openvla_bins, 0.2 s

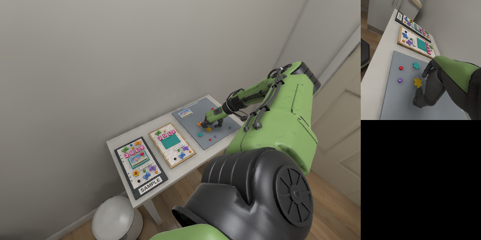R 163 41 825, -4 59 81, -99 6 -10, 21, tips 17 22 107, 17 72 108, 6 44 74, -10 40 66. Base. Head -51 48. Camera 660, 0 -67 -75

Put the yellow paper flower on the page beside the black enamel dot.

128 128 128 129 127 128 57 128 128 128 128 128 128 128 128 128 128 128 128 128 128 128 128 128
